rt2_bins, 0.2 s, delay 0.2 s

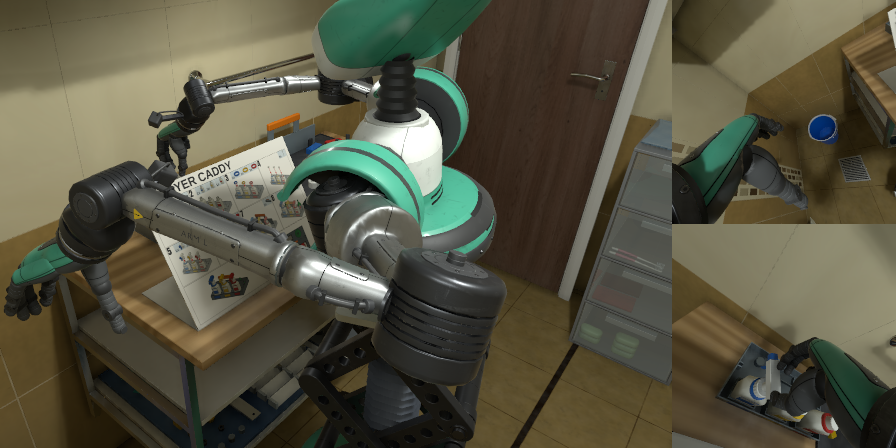R 596 -184 202, -2 -1 -100, 94 -35 -1, 32, tips 15 23 125, 24 70 125, 7 71 125, -10 40 62, -21 39 57. L 301 437 336, -1 0 -100, -100 0 1, 96, tips 15 12 123, 21 -106 124, 4 -106 125, -12 -107 122, -28 -104 102. Base. Camera -162 834 797, 27 -81 -52, -94 -34 4

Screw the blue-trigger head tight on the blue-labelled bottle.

0 127 129 128 130 130 200 168 128 128 128 128 128 128 128 128 128 128 128 129 128 128 128 128 128 128 128 128 128 0 128 128 128 128 128 128 128 128 128 128 128 128 128 128 128 128 128 128
